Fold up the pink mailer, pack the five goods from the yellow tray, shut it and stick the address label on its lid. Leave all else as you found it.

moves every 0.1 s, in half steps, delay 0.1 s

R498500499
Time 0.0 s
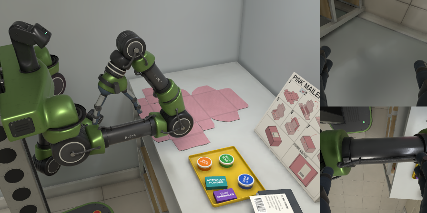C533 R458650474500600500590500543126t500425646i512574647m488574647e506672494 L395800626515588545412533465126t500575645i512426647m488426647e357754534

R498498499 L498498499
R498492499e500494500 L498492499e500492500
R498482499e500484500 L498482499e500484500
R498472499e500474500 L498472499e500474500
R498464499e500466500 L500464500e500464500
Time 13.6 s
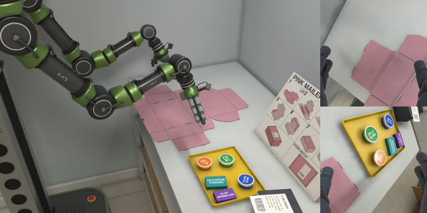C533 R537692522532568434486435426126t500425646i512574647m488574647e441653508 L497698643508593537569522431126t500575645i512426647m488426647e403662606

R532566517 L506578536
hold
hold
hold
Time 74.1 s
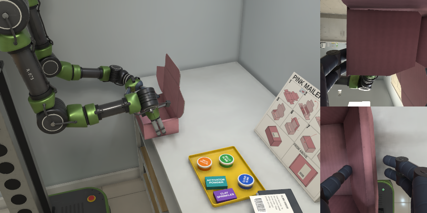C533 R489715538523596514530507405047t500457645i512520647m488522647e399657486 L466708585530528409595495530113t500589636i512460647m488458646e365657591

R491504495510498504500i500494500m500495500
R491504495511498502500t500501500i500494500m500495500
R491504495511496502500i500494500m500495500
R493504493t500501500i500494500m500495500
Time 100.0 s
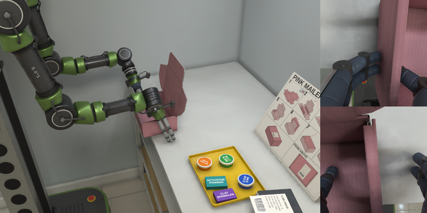C533 R496721545531595508527499404118t500433646i512568647m488567647e406655490 L468718600528596494523487403003t500525643i512504644m488504643e368657592

hold
Rt500505502
hold
Rm500497501
Rt500504501
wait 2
Rt500503501 Lt500480493i500516490m500515492
Rm500498501 Lt500484495i500514492m500512494
Rt500503500 Lt500487496m500510495
Rt500502500 Lt500489497i500513492m500512494
Rm500499500 Lt500490498i500513493m500511495
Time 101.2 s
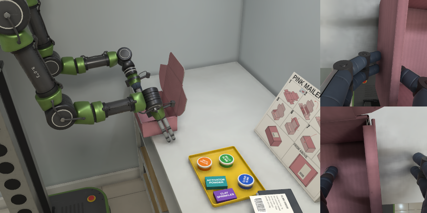C533 R496721545531595507527499404118t500432646i512568647m488567647e406655490 L468717600528596494523487403004t500525643i512504645m488504644e368657592

Lt500491498i500512493m500510495
Lt500491498i500511494m500509495
Rt500501501 Lt500492498i500510494
R495508497 Lm500508496
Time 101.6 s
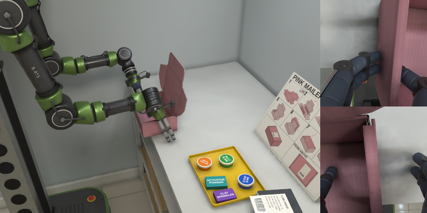C533 R496721545531595508527499404119t500432646i512568647m488567647e406655490 L468717600528596494523487403005t500526644i512504645m488504644e368657592

R493470500
R491424504t500501500m500500501 Lt500493498i500510495
R492380509m500501500 Lt500495499i500507496m500505497
R489360514501502498500t500498500 Lt500496500i500505498m500503499
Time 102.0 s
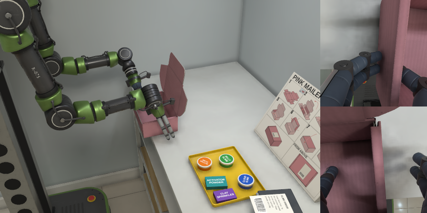C533 R495710546531595506527497404118t500433646i512568647m488567647e404656489 L469717600528596494522487403005t500528644i512505644m488505644e368657592

R479378541510508499500t500498499 Lt500496499m500502499
R468410574522516499500 Lt500494499i500504498
R460450607532522498500
R457480626533524499500m500501500
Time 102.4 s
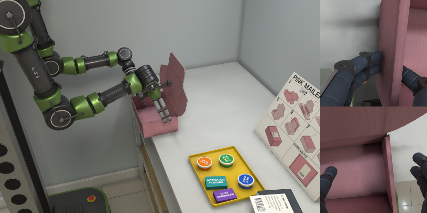C533 R491697557532594514519508402120t500431645i512568647m488567647e403656490 L469717600528596494523487403006t500528644i512505645m488505644e368657592

R457500638531524500500
R462512638523522500500 Li500505497
R469526622516516501500
R475536597511512502500
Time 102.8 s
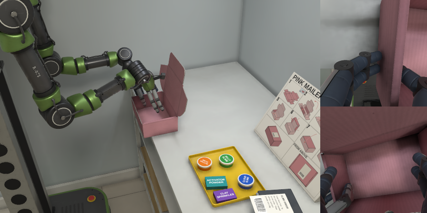C533 R486698576534592520509518402120t500431645i512568647m488568647e402656493 L469717600528596494523487403006t500528644i512505645m488505644e368657592

R484530561
hold
hold
R496502502501500498500
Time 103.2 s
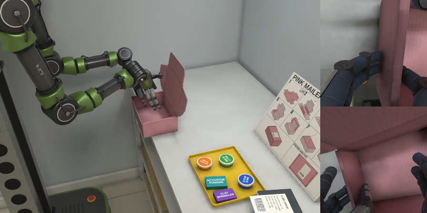C533 R485702584534592522506521402120t500431645i512568647m488568647e404655496 L469717600528596493523487403006t500528644i512505645m488505644e368657592

hold
hold
R499508497500498500500
R499518497
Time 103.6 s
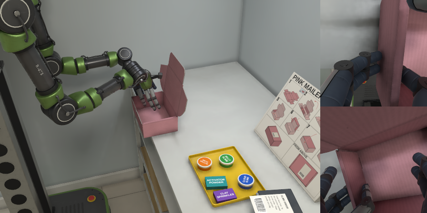C533 R485702584534591522506521402120t500431645i512568647m488568647e403655496 L469717600528596493523487403006t500528644i512505645m488505644e368657592

R499524494500498500500
R499524494
R500522493
R500522493
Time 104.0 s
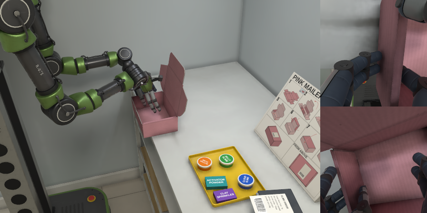C533 R485706583534592522507521402120t500431645i512568647m488568647e403655495 L469717600528596493523487403006t500528644i512505645m488505644e368657592

R501520491 Li500504498m500502500
R501520491
R501524487t500502501
R502526485t500503502
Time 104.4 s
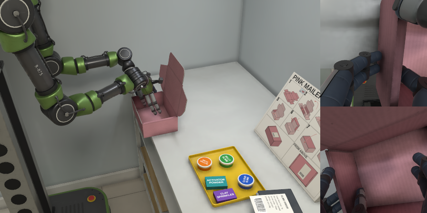C533 R485708582534591524507522403124t500427644i512568647m488568647e403655495 L469717600528596494523487403006t500527644i512504645m488504645e368657592

R501524487t500505503
Rt500508504
Rt500511505
Rt500514505
